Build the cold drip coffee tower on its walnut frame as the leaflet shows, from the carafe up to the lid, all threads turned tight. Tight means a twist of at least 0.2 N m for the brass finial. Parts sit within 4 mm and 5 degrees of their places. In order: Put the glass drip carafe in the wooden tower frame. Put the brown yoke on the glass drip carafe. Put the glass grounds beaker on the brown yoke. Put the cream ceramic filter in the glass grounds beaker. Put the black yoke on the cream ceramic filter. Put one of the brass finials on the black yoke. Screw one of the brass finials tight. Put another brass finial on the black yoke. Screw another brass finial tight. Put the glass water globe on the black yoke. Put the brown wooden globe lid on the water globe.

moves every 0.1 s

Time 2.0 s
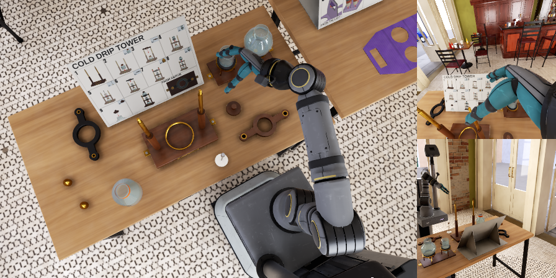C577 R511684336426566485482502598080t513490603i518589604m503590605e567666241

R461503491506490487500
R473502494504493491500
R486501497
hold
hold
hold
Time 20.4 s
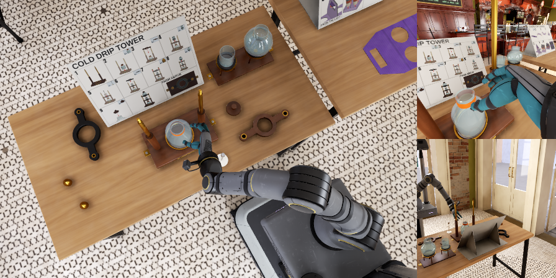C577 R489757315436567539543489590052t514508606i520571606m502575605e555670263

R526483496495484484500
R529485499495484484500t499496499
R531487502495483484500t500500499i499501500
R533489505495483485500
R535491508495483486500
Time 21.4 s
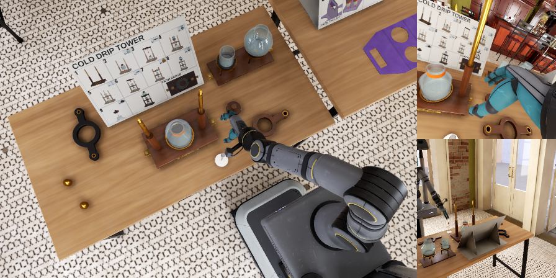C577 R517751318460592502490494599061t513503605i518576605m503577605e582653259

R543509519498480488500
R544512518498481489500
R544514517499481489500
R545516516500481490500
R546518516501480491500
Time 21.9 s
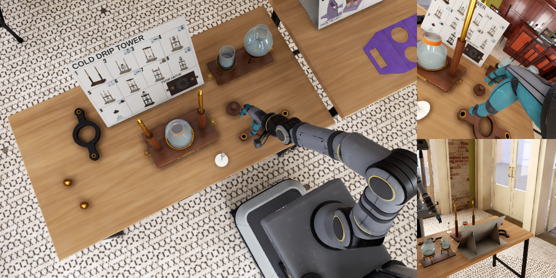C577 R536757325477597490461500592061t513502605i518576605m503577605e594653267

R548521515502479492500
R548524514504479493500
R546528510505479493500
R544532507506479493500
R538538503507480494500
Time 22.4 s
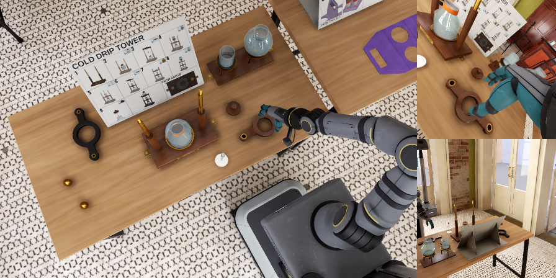C577 R558769329493599492432501573061t513502605i518576605m503577605e615662279

R532542501508480494500
R521541499507484495500e513525522
R512537499505488496500e500520520
R505525499503493498500
hold
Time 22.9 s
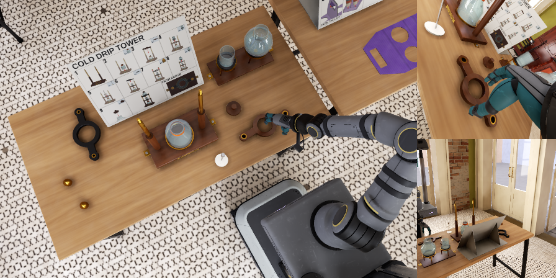C577 R566785329500600500419500558061t513502605i518576605m503577605e622672288

hold
hold
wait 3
R499500501
hold
hold
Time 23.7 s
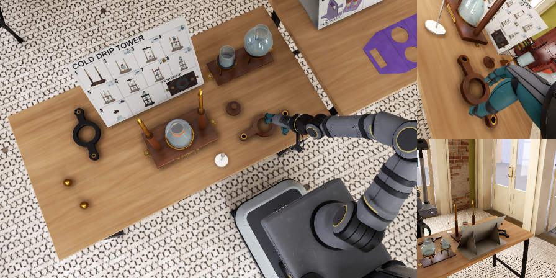C577 R566785329500600500419500558061t513502605i518576605m503577605e621673289

hold
R499510500t500501500i500498500m500498500
R499521500t500507500i500492500m500493500
R498529500t500511500i500488500m500488500
R499530501t500511500i500493500m500489500
R500526500t500504500i500495500m500495500
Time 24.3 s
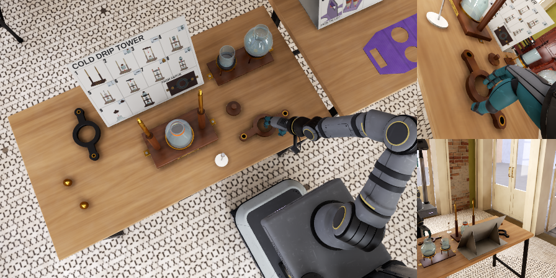C577 R565793329500600500419500558043t513511605i518567605m503567605e618678294

R501520500t500503500i500497500m500497500
R501511500t499500500i500498500
R500505500t500507499i500495499m500496499
R500501500t500500499i500499500m501500500
Rt500507499i500495500m500498500
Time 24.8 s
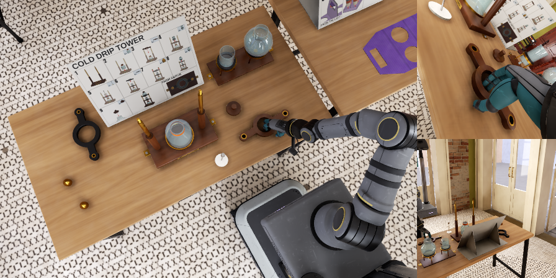C577 R565799329500600500419500558034t513516604i518562605m503563605e617682297

Rt500499500i500501500m500501500
Rt500504500i500495500m500494500
Rt500506501i501495501m500495501
Rt501513499i501490498m500491497
Rt501514498i501490497m500491496
Rt502515497i500490497m500491496
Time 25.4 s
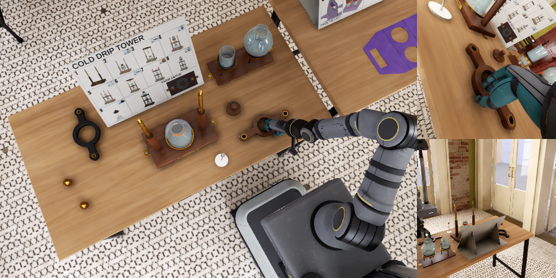C577 R565799329500600500419500558017t513525604i518554605m503556604e617682297

Rt502515496i499491497m500491496
Rt502516495m501491495
Rt501516495i499491497m501492496
Rt500517494
hold
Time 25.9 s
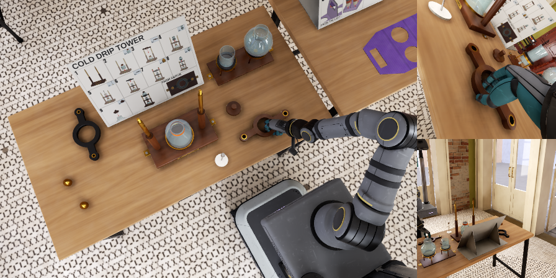C577 R565799329500600500419500558011t514528604i518552604m504551602e617682297

hold
R500492501
R500484501
R500479500
R500479500
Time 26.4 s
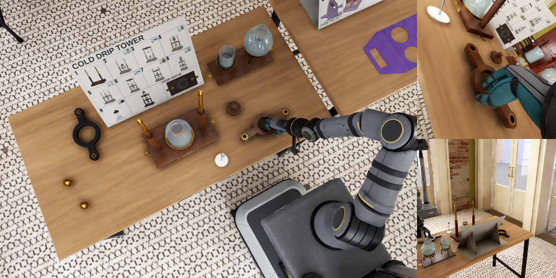C577 R566796329500600500419500558011t514528604i519552604m504551602e618679295

R500486500
hold
hold
hold
R499487500
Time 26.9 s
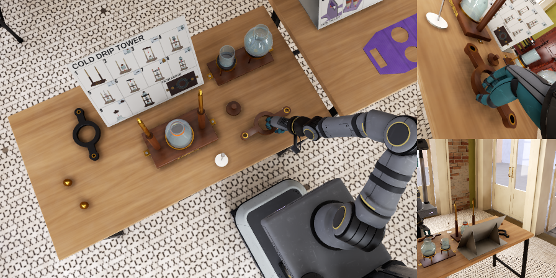C577 R565791329500600500419500558011t514528604i519552604m504551602e619676293

R497473500500499500500
R492456499500498500500
R487446498500497500500
R483439498500496500500
R480437497499496500500
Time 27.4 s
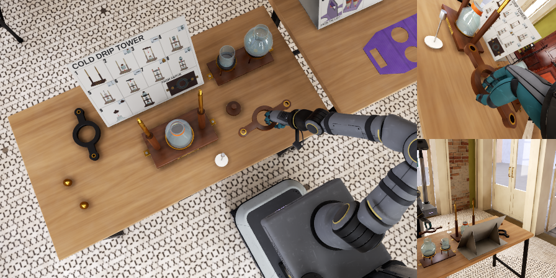C577 R561771329500600500417500555011t513528604i519552604m504551602e623667282

R478437497499497500500
R475437497499497500500
R473438497
R472438496499498501500
R471439496
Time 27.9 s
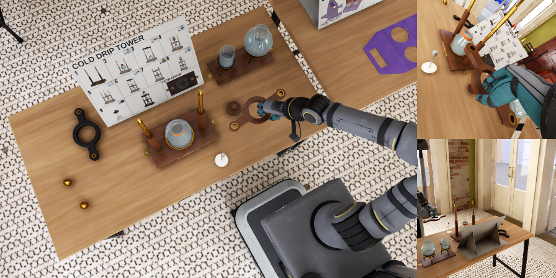C577 R550743327501600499415501552011t513528604i519552604m504551602e626661271

R470440496
R468441496
R466442495
R464443494
R462444494499501500500
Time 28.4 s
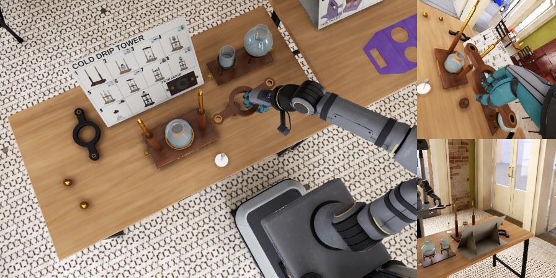C577 R535718325500600499415501552011t513528604i519552604m504551602e620656267

R460446493
R457448493500502500500
R453453492500503500500
R449458492500504501500
R444465491500504501500
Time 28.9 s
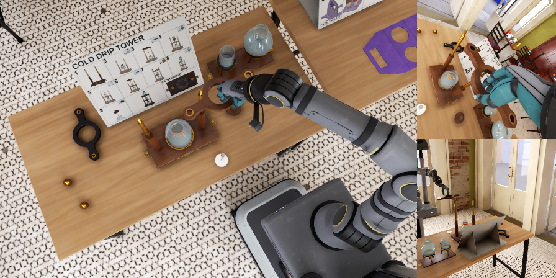C577 R515697322501600498417502556011t513528604i519552604m504551602e605653267

R440473491500504501500
R436485490500505500500
R435497490500506500500
R440513491500506500500
R450526493500506501500
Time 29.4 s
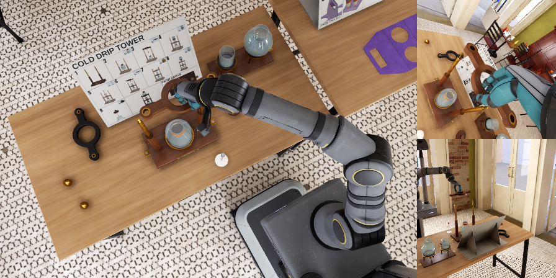C577 R491693319501600497421503561011t513528604i519552604m504551602e584660276

R468533496501505501500
R484531498e491507506
R496521499
R500510500
hold
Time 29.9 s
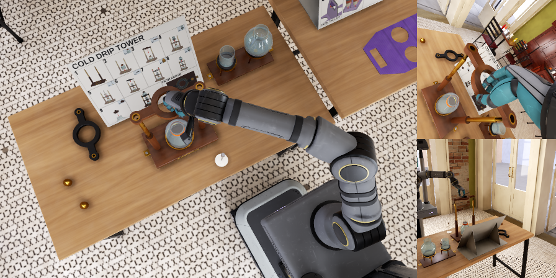C577 R482704318500600497424502565011t513528604i519552604m504551602e578663278

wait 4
R502499501
hold
hold
hold
R500504500499501500500
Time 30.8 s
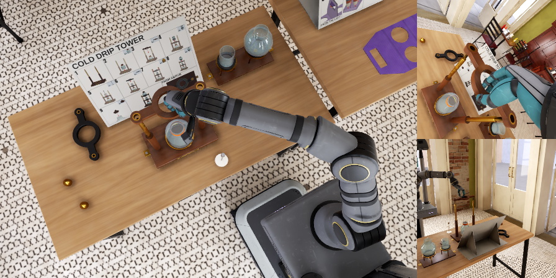C577 R483704318500600497424502565011t513528604i519552604m504551602e578663278

R499510500
R499515501499501500500
R500516501
R501511501
hold
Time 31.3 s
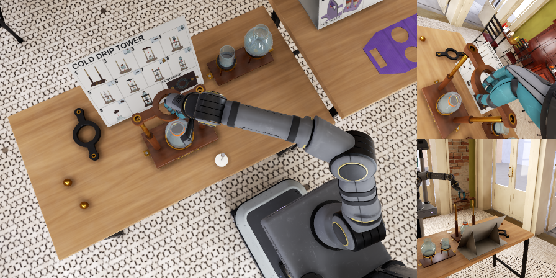C577 R482709318500600496425503566011t513528604i519552604m504551602e578664279

R501501500
hold
hold
hold
R501504501e499505501
R501510501e499512501
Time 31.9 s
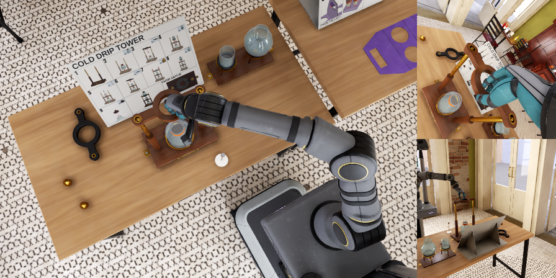C577 R482710318500600496425503566011t513528604i519552604m504551602e578664279

R501515501e499517501
R500513500e499515500
hold
R501502500
hold
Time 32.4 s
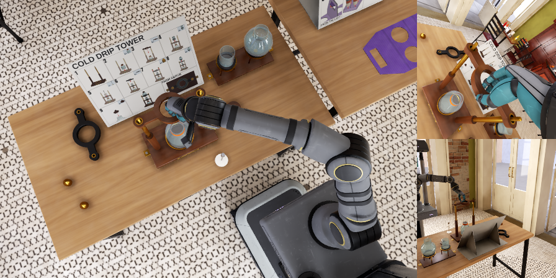C577 R482715318500600496425503566011t513528604i519552604m504551602e578669279

hold
hold
R501500501
R501504501e499505500
R501511501e499512500
R500519500e499521500
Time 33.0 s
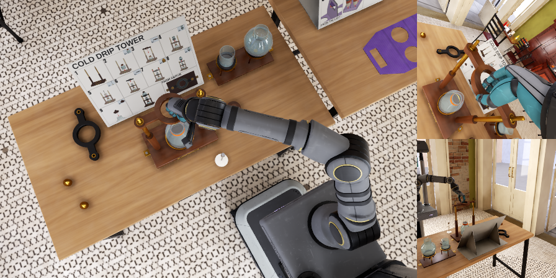C577 R482717318500600496425503566011t513528604i519552604m504551602e578670279

R500526500e499526500
R500532500e500528501
R501532501e500527501
R501529501e500526501
R501526500e500526500
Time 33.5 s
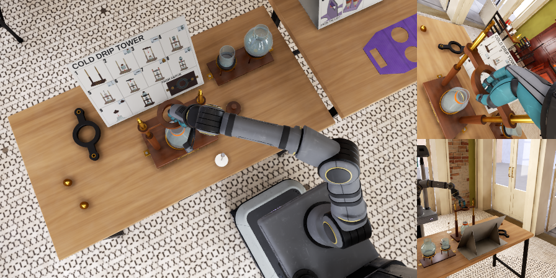C577 R482731318500600496425503566011t513528604i519552604m504551602e578682279

R501525500e500526500
R501524500e500526500
R501524501e499526500
R501525501e499526500
R501526500e499526500
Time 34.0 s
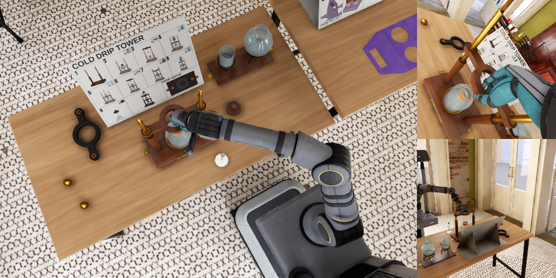C577 R482742318500600496425503566011t513528604i519552604m504551602e578693279

R500525500e499526500
R501524500e499526500
R501521501e499526500
R501515501e499522500
hold
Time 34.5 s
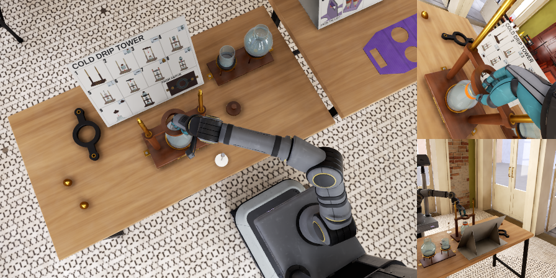C577 R482751318500600496425503566011t513528604i519552604m504551602e578704279

hold
R501500500
hold
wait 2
Rt500512496i499494498m500495498
Rt500504499i500498499m500498499
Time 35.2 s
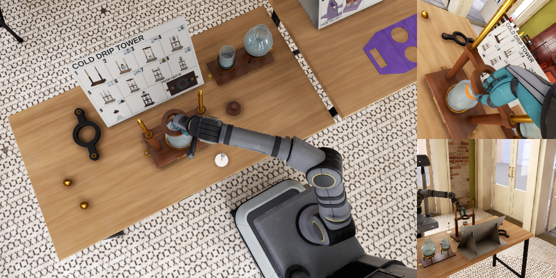C577 R482751318500600496425503566011t513527604i518552604m504551602e578706279

Rt500499500i500501500m500501500
Rt500499500i500501500m500501500
Rt500498500i500502500m500502500
Rt500498500i500502500m500502500
Rt500497500i500503500m500503500
Rt500497500
Rt500496500i500502501m500503502
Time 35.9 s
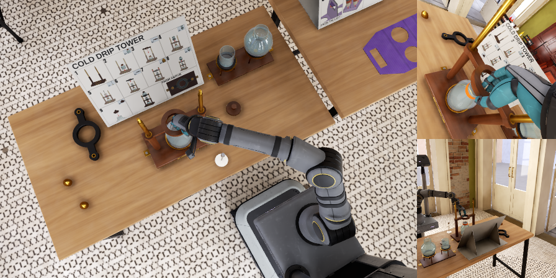C577 R482751318500600496425503566020t513523605i519556604m504555602e578706279

Ri500502501
Ri499502501m500502502
Rm500502502
Rt500499500
Ri500501500
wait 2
R500499500
R500496500e499497500
R500490500e499491500
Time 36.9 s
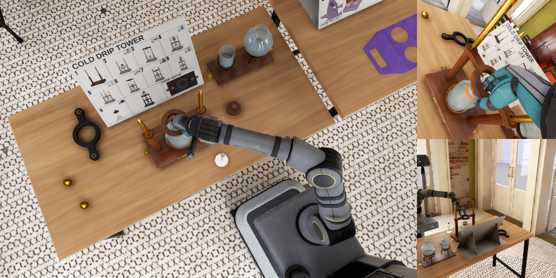C577 R482751318500600496425503566026t513520604i518559605m504559606e578705279

R501482501e500483500
R501476501e500478500
R501470501e499475500
R501469500e499474500
R501471500e499474500
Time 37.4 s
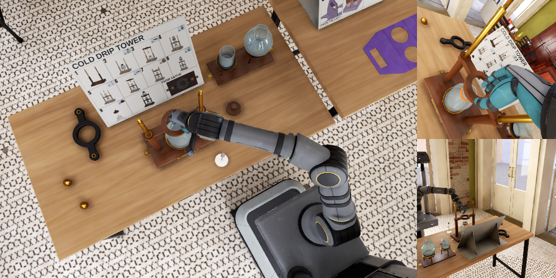C577 R482742318500600496425503566026t513520604i518559605m504559606e578696279

R501473500e499475500
R501475501e499476500
R500476501e499476500
R500476501e499475500
R500475500e499475500
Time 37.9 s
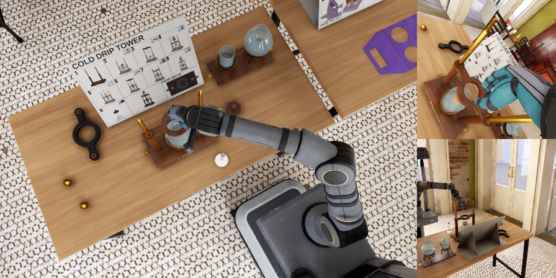C577 R482730318500600496425503566026t513520604i518559605m504559606e578686279

R501474500e500475500
R501474500e500476500
R501475501e500476500
R501477501e500476500
R501476501e500476500
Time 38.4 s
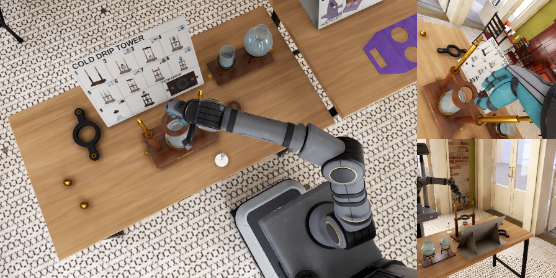C577 R482719318500600496425503566026t513520604i518559605m504559606e578675279

R501477500e500476500
R501477500e500476501
R501481500e500476501
R501486501e500481501
Re499489501
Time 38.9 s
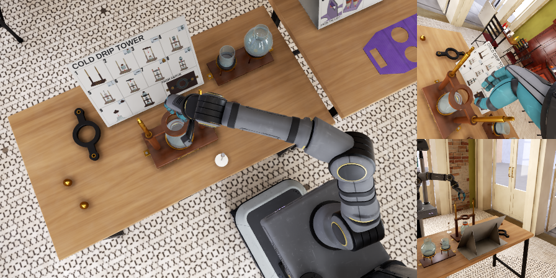C577 R482710318500600496425503566026t513520604i518559605m504559606e578665279

hold
hold
hold
R509499510500503503500t500495500i500504500m500504500
R519500521500506507500t500490500i500510500m500510500
R533502535500510512500t500485500i500515500m500515500
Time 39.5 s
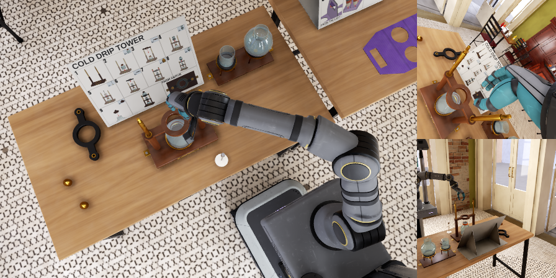C577 R485710320497600497426500568033t513516605i518563605m504562606e581663279

R541504542500512516500t500482500i500517500m500518500
R547506546500514518500t500481500i500518500m500518500
R548508545499515518500
R548510543499515518500
R547513541498515518500
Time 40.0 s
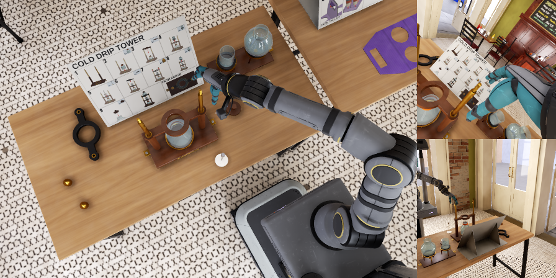C577 R503712339472596500444484581079t513493604i518585605m504585606e596657275

R546517539498516518500
R545519538497516517500
R543522536497516516500
R541524535497516516500
R538526533496517516500
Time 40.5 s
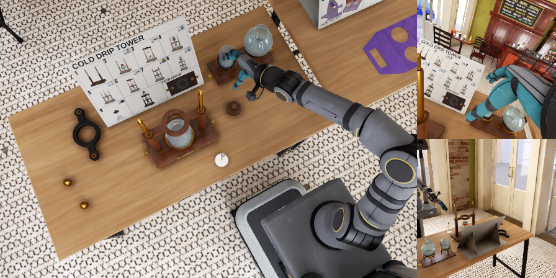C577 R521721355449586506470475592080t513493604i518586605m504585606e604657276

R536528532496518515500
R533530530495518514500
R530532530495518514500e491509515
R526534529495519513500e489512518
R522535528495519512500e486515520
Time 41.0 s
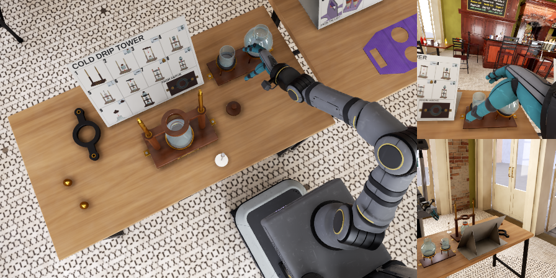C577 R535734368434573516501479598080t513493604i518586605m504585606e603661282

R517536527495520512500
R512536527495520511500
R506536526494521510500
R500536525494521510500
R492534523494521509500
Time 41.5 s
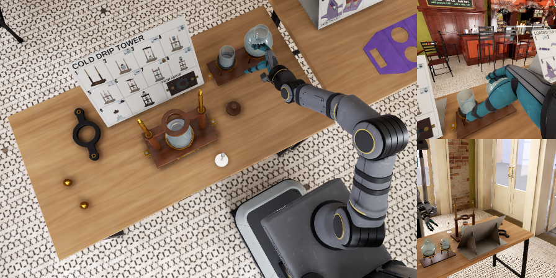C577 R540749380429563532533490594080t513493604i518586605m504585606e596671292

R486532521494521508500
R481527518495517506500
R481522515497513505500
R486514509
R493507504499504501500
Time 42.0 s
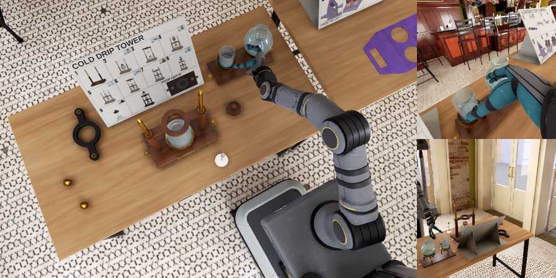C577 R535760388432559544554500584080t513493604i518586605m504585606e583681297

hold
R499499500
hold
hold
R494505504
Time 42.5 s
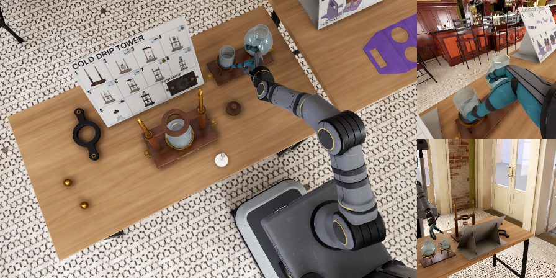C577 R533761389433559545556500583080t513493604i518586605m504585606e581682296

R488510508
R482515511
R481516512
R481516512
R482515511
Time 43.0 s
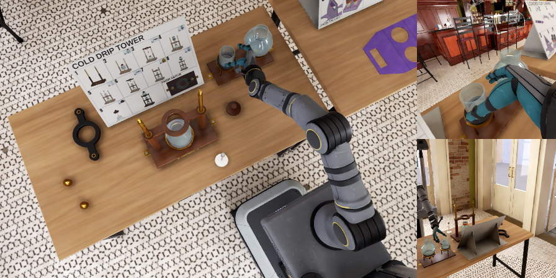C577 R527766393433559544555500583080t513493604i518586605m504585606e576690299

R485512509
R489509507
R495505504
hold
hold
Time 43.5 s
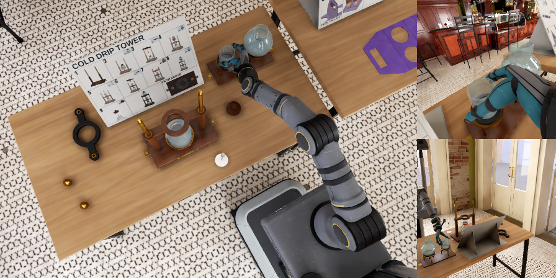C577 R522771396433559544555500583080t513493604i518586605m504585606e572697299

hold
Rt501503500m500495499
Rt501507501i500493501m499489500
Rt503521502i501489502
Rt501519502i503489502m499489500
Rt501519501i502489501m500489499
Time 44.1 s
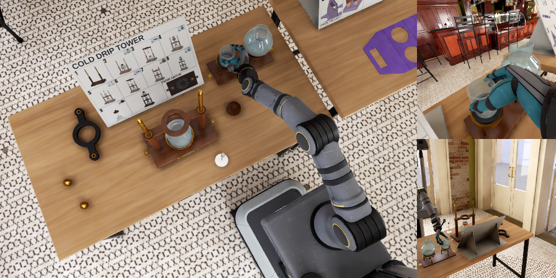C577 R522771396433559545555500583055t515508606i519576607m503575606e572697299

Rt501518499i501489500m500490498
Rt500518499i501489500m500490498
Ri501489500m499490498
R500499500i501489500m499490498
Ri500489500
Rm500490498
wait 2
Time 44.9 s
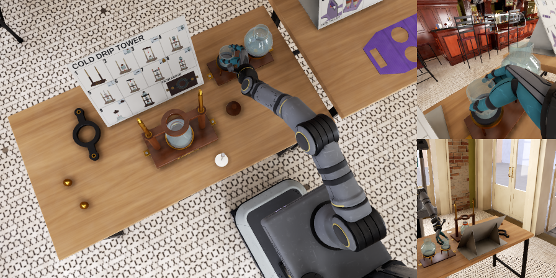C577 R522771396433559545555500583051t515508607i521571607m502572604e572697299

R501490500
R501481500
R501470501
R501465501
R501466500
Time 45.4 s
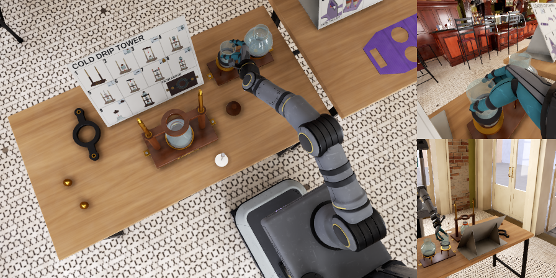C577 R522761396433559545555500583051t514508607i521571607m502572604e572691297

R500471499
R500482500
R500491500
hold
hold
